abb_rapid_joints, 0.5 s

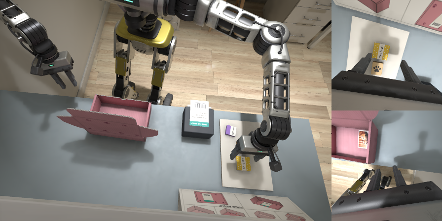R joints 110 50 -110 123 92 -64 41, 404 -132 955, 20 23 -95, 52 -85 -9, 33. L joints 102 79 -113 71 95 -67 5, 448 585 899, 23 5 -97, 24 -97 1, 81. Torso joints 386. Base. Camera 657 304 1586, -39 -7 -92, -30 95 5
T_ROB_R: MoveAbsJ [109.7,50.1,-109.6,122.7,91.5,-63.6,41.1], vmax, fine, tool0;
T_ROB_R: g_MoveTo 33.4;
T_ROB_L: MoveAbsJ [102.2,79.4,-112.7,71.4,94.7,-67.2,5.3], vmax, fine, tool0;
T_ROB_L: g_MoveTo 80.7;
Set_torso [385.5];
Set_base [0.0,0.0,0.0];

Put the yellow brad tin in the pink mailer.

T_ROB_R: MoveAbsJ [109.7,50.1,-109.6,122.7,91.5,-63.6,41.0], vmax, fine, tool0;
T_ROB_L: MoveAbsJ [99.6,77.3,-112.3,64.6,97.4,-65.3,0.2], vmax, fine, tool0;
